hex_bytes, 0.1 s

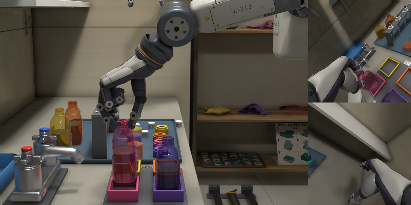R -29 -16 1771, 0 100 0, -99 0 17, 96, tips 15 -12 123, 21 106 124, 4 106 125, -13 107 122, -28 104 102. L -61 219 922, -3 100 1, 95 3 -30, 15, tips 15 -30 124, 23 -60 125, 6 -60 125, -10 -43 56, -22 -42 51. Base. Camera 377, 0 19 98, 100 0 0

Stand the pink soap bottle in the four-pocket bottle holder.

800800800800800800000800800800800800800800800800800800800800800800800800800800800800FFF800800800800800800800800800800800800800800800800800800
